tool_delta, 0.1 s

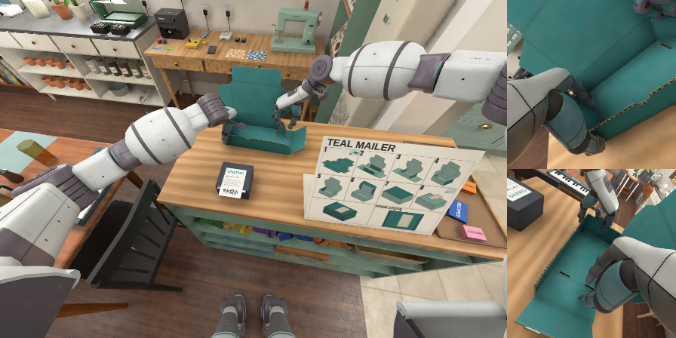R 140 559 613, 6 99 -8, -97 8 22, 17, tips 21 39 153, 30 77 155, 6 77 154. L -115 600 608, -12 99 7, -19 4 -98, 42, tips 21 -13 154, 26 -97 155, 9 -54 90. Base. Head 0 56. Camera 647, 0 83 56, 100 0 0

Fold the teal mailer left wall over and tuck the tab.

R506480504503501499495t500503500i500494500m500502500 L495503528493499498499t500498500i496497500m499500501 B500500500 E500500
